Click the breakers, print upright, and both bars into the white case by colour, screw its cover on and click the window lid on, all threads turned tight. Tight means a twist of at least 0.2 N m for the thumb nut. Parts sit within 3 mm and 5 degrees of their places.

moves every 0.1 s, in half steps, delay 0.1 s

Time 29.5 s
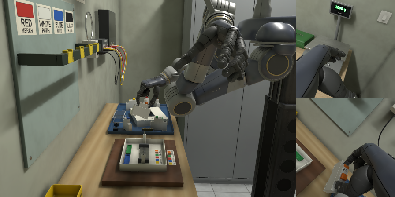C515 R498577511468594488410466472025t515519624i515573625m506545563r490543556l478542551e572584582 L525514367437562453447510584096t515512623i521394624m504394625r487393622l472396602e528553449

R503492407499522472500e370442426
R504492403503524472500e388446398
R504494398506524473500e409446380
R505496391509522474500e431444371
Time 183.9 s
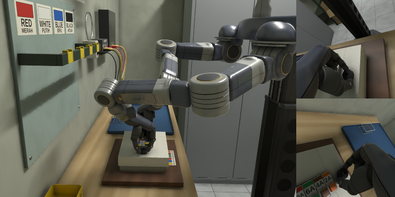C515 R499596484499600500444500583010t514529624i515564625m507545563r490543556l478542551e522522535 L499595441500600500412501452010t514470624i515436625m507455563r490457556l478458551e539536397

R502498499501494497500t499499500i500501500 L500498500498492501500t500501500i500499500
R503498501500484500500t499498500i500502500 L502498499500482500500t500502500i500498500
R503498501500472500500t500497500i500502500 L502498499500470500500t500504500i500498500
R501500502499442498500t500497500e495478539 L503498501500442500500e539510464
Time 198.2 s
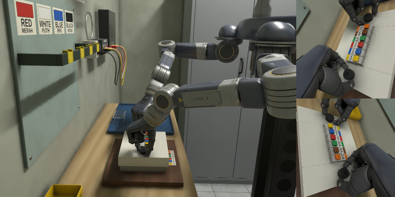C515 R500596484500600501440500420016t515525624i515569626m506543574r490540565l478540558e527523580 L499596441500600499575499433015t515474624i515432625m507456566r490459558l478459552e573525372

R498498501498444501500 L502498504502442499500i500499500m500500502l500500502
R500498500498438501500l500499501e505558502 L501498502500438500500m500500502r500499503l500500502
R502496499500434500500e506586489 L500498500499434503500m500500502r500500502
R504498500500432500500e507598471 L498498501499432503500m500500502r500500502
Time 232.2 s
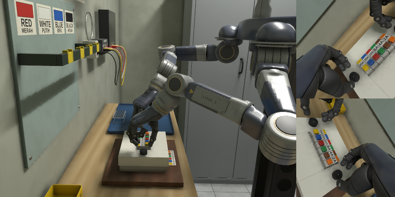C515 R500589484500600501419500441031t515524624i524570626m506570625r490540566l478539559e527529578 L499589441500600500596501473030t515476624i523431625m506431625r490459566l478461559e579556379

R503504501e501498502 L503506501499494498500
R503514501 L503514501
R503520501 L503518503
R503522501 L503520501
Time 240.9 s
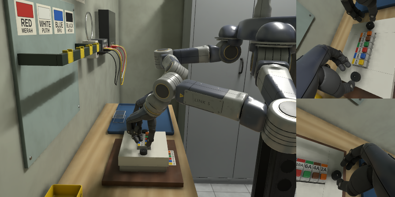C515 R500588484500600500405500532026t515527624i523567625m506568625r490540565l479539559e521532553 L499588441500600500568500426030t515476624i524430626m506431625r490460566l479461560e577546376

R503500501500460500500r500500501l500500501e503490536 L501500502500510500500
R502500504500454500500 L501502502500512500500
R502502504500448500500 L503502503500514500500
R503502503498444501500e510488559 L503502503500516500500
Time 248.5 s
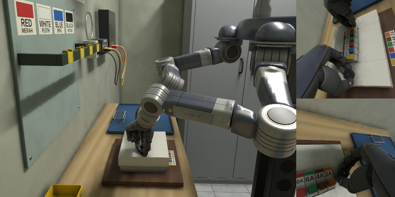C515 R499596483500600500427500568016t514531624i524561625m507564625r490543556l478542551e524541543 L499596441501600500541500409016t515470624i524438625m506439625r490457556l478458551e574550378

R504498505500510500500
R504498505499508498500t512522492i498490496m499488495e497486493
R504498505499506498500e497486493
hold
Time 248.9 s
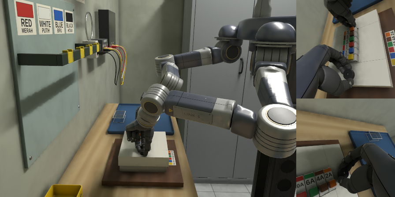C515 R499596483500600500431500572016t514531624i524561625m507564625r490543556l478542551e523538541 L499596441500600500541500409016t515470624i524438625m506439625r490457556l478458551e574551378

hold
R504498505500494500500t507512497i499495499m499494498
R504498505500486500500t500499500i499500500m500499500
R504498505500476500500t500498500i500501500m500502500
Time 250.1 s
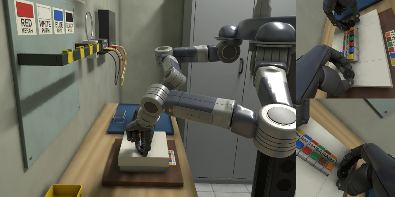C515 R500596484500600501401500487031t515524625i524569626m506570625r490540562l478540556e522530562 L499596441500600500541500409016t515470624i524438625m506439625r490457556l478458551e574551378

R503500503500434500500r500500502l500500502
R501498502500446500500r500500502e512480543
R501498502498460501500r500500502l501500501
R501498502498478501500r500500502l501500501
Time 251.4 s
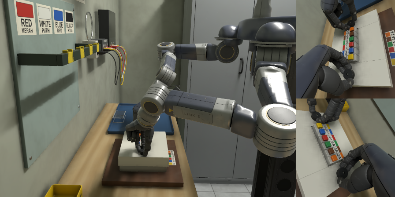C515 R499596484500600500420500440020t515529625i524564626m506564626r490540566l479539560e526526577 L499596441500600500541500409016t515470624i524438625m506439625r490457556l478458551e574551378

Rt503525491i498488495m500490495r500500497l501500497
R504498500500502500500t503527490i498487495m499489494
R503498501t503523492i498489496m499491496r500500497l501501497 Lt501474490i497516494m500512494
R503498501500504500500i498488496r500500497l501501497 Lt501473489m500513494
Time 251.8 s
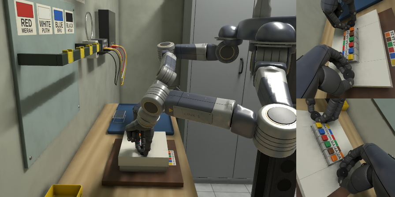C515 R500596484500600500419500441017t514531624i524563625m506563625r490540564l479539557e526526577 L499596441501600500541500409016t516470624i524438625m506439625r490457556l478458551e574551378

R503498501500508500500t504523492m500491496r500500497 Lt501472489i497517494
R503498501500518500500t504522492r500500497l500500498
R503498501500526500500e493504479
R503498501500528500500t505522492r500501497l500500498
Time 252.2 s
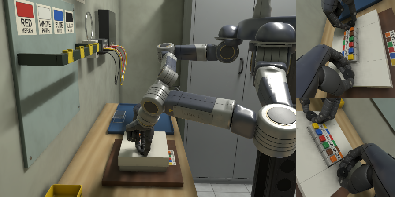C515 R500596484500600500413500450016t513532624i525563625m506563625r490540560l479540554e526527575 L499596441501600500541500409016t516470624i523438625m506439625r490457556l478458551e574551378

R503498501500530500500t507524491i497487496m500489495l500501498 Lt500473490i498516494
R503498501500530500500t508527490i497486495m500488495
R501498502501528502500t509529488i497485494m500486493r500501498l500501499 Lt500474491m500512495
R501498502501526502500l500501499 Lt499475491
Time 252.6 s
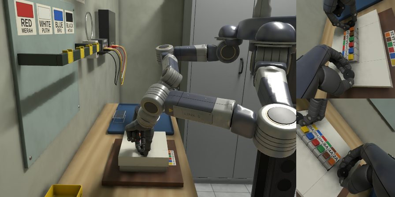C515 R500596484500600500405500470016t511532624i524562625m506563625r490541558l479541552e524529571 L499596441501600500541500409016t516470624i523438625m506439625r490457556l478458551e574551378

R501498502500526500500t510528489i497486495m499486494r499501499e493500475
R502498504500524500500t511527489i497487496r499502499 Lt499477491i498515494m500511495
R502498504500524500500
R502498504500524500500t513526490i497489496m498486494 Lt499478492
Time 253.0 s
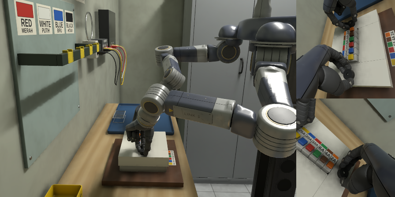C515 R500596484500600500401500488015t509532623i525561625m507564625r490542556l478542551e523530565 L499596441501600500541500409017t516470624i523438625m506438625r490457556l478458551e574551378

R502498504502522499500t515524491m498487494 Lt499477492
R502498504502522499500t516523491i497490496 Lt499476491m500512495
R502498506500522500500t517522492i497491497m499488495
R502498506500520500500
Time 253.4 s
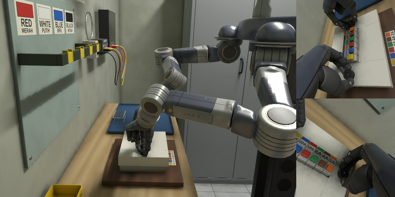C515 R500596483500600500400500504015t508532623i525560625m506564625r490543556l478542551e522532561 L499596441500600500541500409017t516470624i523438625m507438625r490457556l478458551e574551378

R502498506500520500500t518522493
R502498504500520500500t518521493e498498479
R502498504502518499500
R502498504502516499500t517520493
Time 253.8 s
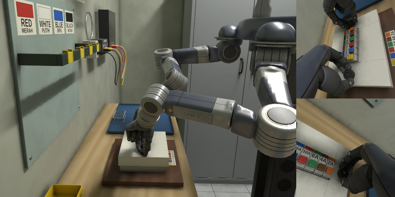C515 R500596483500600500401500517015t508533623i525560625m506564625r490543556l478542551e522532557 L499596441500600500541500409017t516470624i523438625m507438625r490457556l478458551e574551378

R502498506500514500500m499489495
R502498506500514500500t517519493
R502498504500514500500
R502498504500512500500
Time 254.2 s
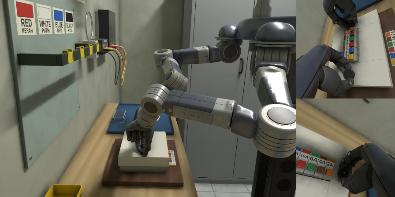C515 R500596483500600500403500526015t508533623i525560625m505564625r490543556l478542551e522533555 L499596441500600500541500409017t516470624i523438625m507438625r490457556l478458551e574551378

R502498506500510500500t518521492i497490496m500489495
hold
R502498506502506499500
Rt519522492i496489496m500488495
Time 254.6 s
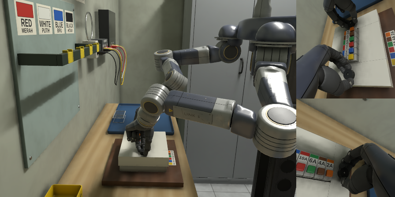C515 R500596483500600500405500530014t508533623i525560625m505564625r490543556l478542551e522534553 L499596441500600500541500409017t516470624i523438625m507438625r490457556l478458551e574551378

Rt519523491i496488495
Rm500487494
hold
R502498506500502500500t512518495i497491497m500490496 L503498501498500501500t499482494i498511496m499509496
R502498506500492500500t505506499i499497499m500497499 L503498501498490501500t500494499i499504499m500503499
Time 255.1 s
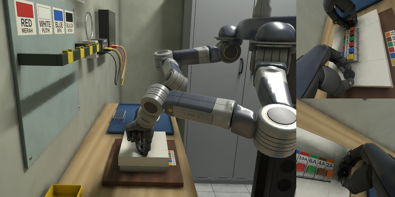C515 R500596483500600500405500531014t508533623i525560625m505564625r490543556l478542551e522534553 L499596441500600500541500409017t516470624i523438625m507438625r490457556l478458551e574551378

R502498506500480500500t500499500i500501500m500501500 L503498501500478500500t500501500i500499500m500499500
R502496506500472500500t501498500i500502500m500502500 L503498501500470500500t500502500i500498500m500498500
R502494504500466500500t501497500i500503500m500503500e501484532 L503496501500466500500t500503500i500497500m500497500
R502490504500464500500t501496500i500504500m500504500 L502490504501464502500t500504500i500496500m500497500
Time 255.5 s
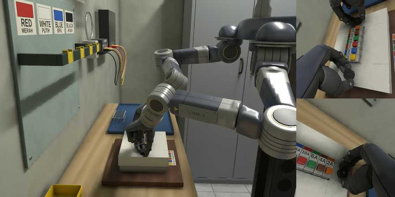C515 R500596484500600500401500515019t507530623i526562625m505566625r490543556l478542551e522533557 L499596441500600500557500418021t515472624i524435625m507435626r490457556l478458551e576551378

R503484503500464500500t504487500i501513500m500512500r500498504l501498502 L502484504501464502500t500511500i500488500m500488499r500502503l500501501e510490493
R503476501500464500500t505480500i499520500m500519500r500499504l501497503 L503476501500466500500i500490500r500503504l501502505
R501468502501468502500t505475501i499525500m501524500r500498507l500499504 L503470501500470500500r500502506l500501504
R501458506500482509500t503482501i498518500m501516500l500499503e503474523 L501468502500480500500l500501503
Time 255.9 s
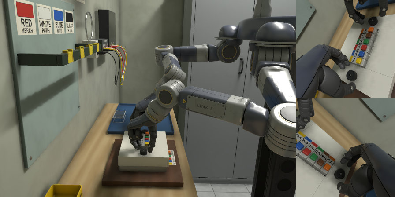C515 R500592484500600500401500488050t512515624i526579625m505581625r490541559l479539554e523529564 L499592441500600500577500436042t515481624i524424625m507424625r490459560l479460554e579549376

R500448515497496519500t502490500m501507500r500500504e503466516 L503468501m499500500l500500502
R496446537498504536500i499503500m500501500r500500502l500500502 L503462492504490498500r500500502
R489452559498506551500t501499500r500500502l501500502 L505460481506482499500r500500502l501500502
R482466575501508558500 L504470463511476500500r500500502
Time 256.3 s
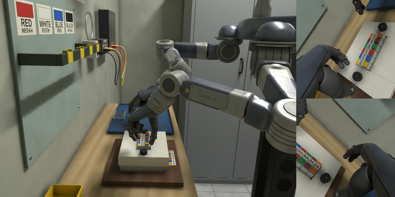C515 R498581489479598500403479485077t514501624i524593625m506593625r490541564l478539557e524522570 L499584439500600502583501445044t515483624i523424625m506424625r490460563l478460557e579546375

R478480586504510555500r500500502l501500502e513490536 L505486450513472499500r500500502l500500502e541506495
R471488593509510535500r500500501e521480548 L505500441514468496500e548506495
R463488601511512515500l500500502e530470565 L506506439514466496500r500500501e548516501
R458492605509514496500l500500501e544462577 L506506439513466494500e543516503
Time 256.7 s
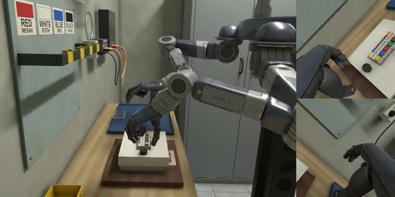C515 R490576509449586507414450489077t515501624i524593625m506593625r490541566l479539559e527519580 L500582428500599512594504465044t515483624i523424625m506424625r490460566l478460559e589547374

R458496605505512481500e555454581 L506506439513466494500l501501501e537512504
R458502603497510462500e567448580 L505506441513468494500e532510504
R460508598488510448500e571448569 L506506443511472495500e526506504
R459514596482508449500e566476561 L505504452508480494500
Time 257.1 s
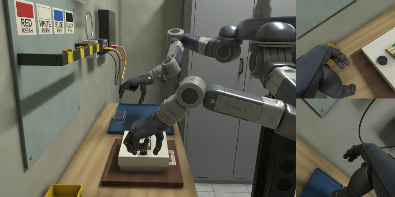C515 R481576532468594511405469497077t515501624i524593625m506593625r490541566l479539560e540509597 L500584415500597523599502490044t515483624i523424625m506424625r490460566l479461560e598550374

R457520597479504457500e559506555 L503502466505488496500
R460528598484502474500 L502502484502494499500
R462534599
R465540600e527524523
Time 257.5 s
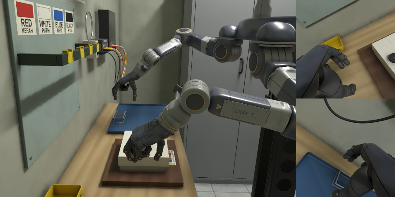C515 R473582553494600500400494502077t515501624i524593625m506593625r490541566l479539560e552508609 L501584408500596526600500499044t515483624i523424625m506424625r490460566l479461560e601551375

R468544597e521524517
R471554584e512534512
R475562568e502540506
R485556541e496536500
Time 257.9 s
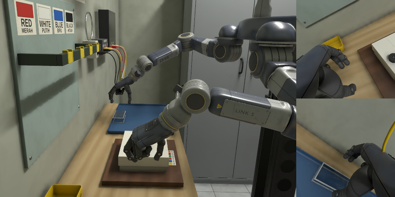C515 R465593574494600500400494502077t515501624i524593625m506593625r490541566l479539560e557514613 L501584408500597526600500499044t515483624i523424625m506424625r490460566l479461560e601551375

R496542515
R501520502
hold
R503498501
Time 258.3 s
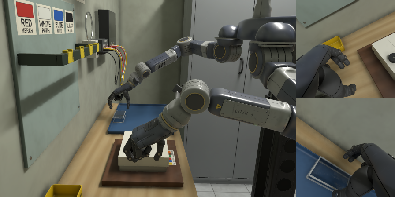C515 R464601577494600500400494502077t515501624i524593625m506593625r490541566l479539560e557520613 L501584409500597526600500499044t515483624i523424625m506424625r490460566l479461560e601551375

hold
R502500499
Re511534506
Re521568508
R503498501e524578505
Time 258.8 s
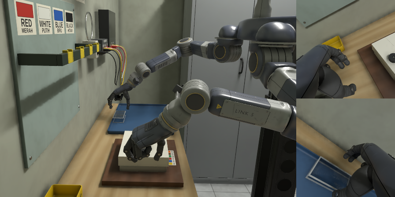C515 R464601577494600500400494502077t515501624i524593625m506593625r490541566l479539560e558523613 L501585408500597526600500499044t515483624i523424625m506424625r490460566l479461560e601551375

Re523582497
Re519586489
Re519582483
Re516580476
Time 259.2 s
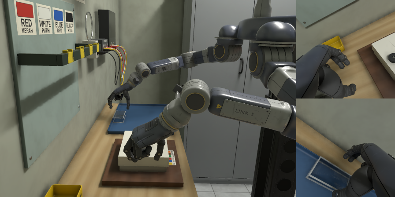C515 R464601577494600500400494502077t515501624i524593625m506593625r490541566l479539560e563541613 L501584409500597526600500499044t515483624i523424625m506424625r490460566l479461560e601551375

Re512576468
R502498499e507574462
Re505568456
Re503564453
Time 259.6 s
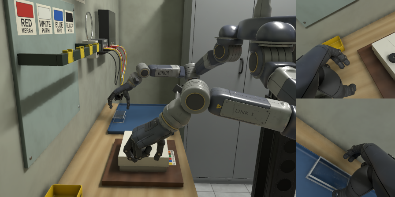C515 R464601577494600500400494502077t515501624i524593625m506593625r490541566l479539560e566559606 L501584409500597526600500499044t515483624i523424625m506424625r490460566l479461560e601551375

Re500558450
Re497554449
Re496540456
hold
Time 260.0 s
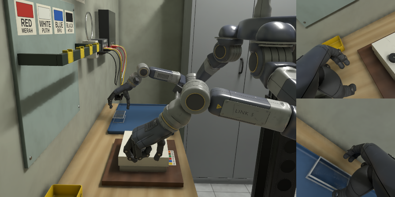C515 R464601577494600500400494502077t515501624i524593625m506593625r490541566l479539560e566572596 L501584408500597526600500499044t515483624i523424625m506424625r490460566l479461560e601551375

R501498502
hold
hold
R502502499i500499500m500499500
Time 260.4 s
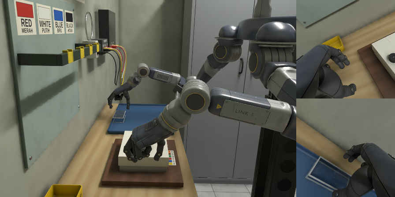C515 R464601577494600500400494502077t515501624i524593625m506593625r490541566l479539560e566574593 L501584408500597526600500498044t515483624i523424625m506424625r490460566l479461560e601551375

R502518499t500505500i500495500m500495500
R502536499
R503542501i500495500m500495500
R501538502t500504500i500495500m500495500
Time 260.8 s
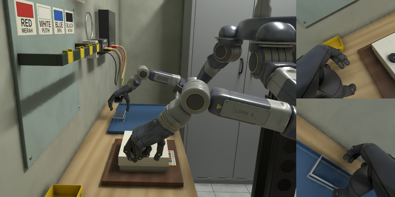C515 R464605577494600500400494502070t515504624i524589625m506589625r490541566l479539560e567576592 L501584408500597526600500499044t515483624i523424625m506424625r490460566l479461560e601551375

R502528499t500504500i500495500m500495500
R502516499t500504500i500495500m500495500
R503508501t500504500i500495500m500495500
Rt500504500i500495500m500495500
